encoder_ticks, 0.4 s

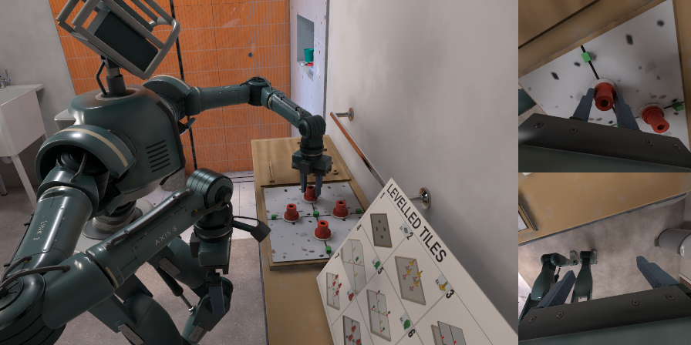R joints 64 75 -59 134 90 -99 48, 320 -286 129, -1 0 -100, 16 -99 0, 110. L joints 86 43 -96 97 86 -83 118, 479 199 56, 0 0 -100, 90 -44 0, 37. Torso joints 368. Base. Camera 494 -786 635, -16 87 -46, 99 15 -5
2782,2900,1377,3568,3072,920,2592,110,3032,2540,959,3152,3032,1109,3392,37,368,0,0,2048

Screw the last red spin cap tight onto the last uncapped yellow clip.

2781,2900,1377,3568,3071,920,2592,110,3024,2543,968,3154,3026,1108,3915,17,368,0,0,2048
